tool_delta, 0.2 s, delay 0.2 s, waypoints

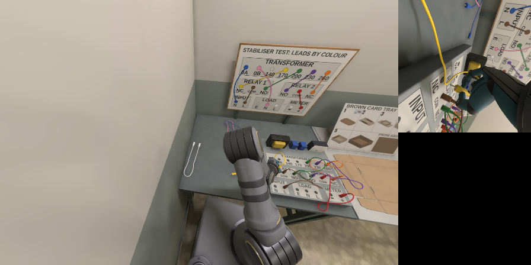R 435 672 313, 82 57 -8, 9 0 100, 1, tips 14 30 91, 20 48 91, 5 38 53. Base. Camera 765, 0 77 64, 100 0 0

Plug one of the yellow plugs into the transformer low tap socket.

R509500505501500501499t503514492i498489492m500500500 B499500500
